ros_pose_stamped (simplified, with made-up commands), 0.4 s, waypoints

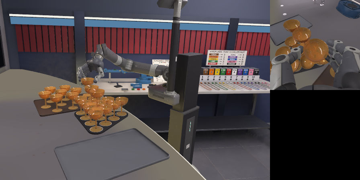R 198 679 238, -43 69 -58, 85 53 0, 78, tips 0 -49 176, 30 46 178, 0 52 178, -30 46 178. Base. Camera -957 1402 575, 68 -67 -29, -69 -72 3
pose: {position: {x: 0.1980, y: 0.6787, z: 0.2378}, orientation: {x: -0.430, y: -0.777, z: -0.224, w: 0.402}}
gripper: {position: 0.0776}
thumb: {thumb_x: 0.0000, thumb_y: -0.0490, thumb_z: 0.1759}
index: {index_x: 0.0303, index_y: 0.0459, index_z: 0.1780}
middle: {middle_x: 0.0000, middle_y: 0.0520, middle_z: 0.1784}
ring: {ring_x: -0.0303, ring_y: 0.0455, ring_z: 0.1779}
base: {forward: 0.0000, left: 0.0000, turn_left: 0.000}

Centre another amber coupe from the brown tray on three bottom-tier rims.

pose: {position: {x: 0.1881, y: 0.6904, z: 0.2297}, orientation: {x: -0.430, y: -0.777, z: -0.224, w: 0.402}}
gripper: {position: 0.0629}
thumb: {thumb_x: 0.0000, thumb_y: -0.0451, thumb_z: 0.1759}
index: {index_x: 0.0303, index_y: 0.0458, index_z: 0.1780}
middle: {middle_x: 0.0000, middle_y: 0.0459, middle_z: 0.1784}
ring: {ring_x: -0.0303, ring_y: 0.0448, ring_z: 0.1779}
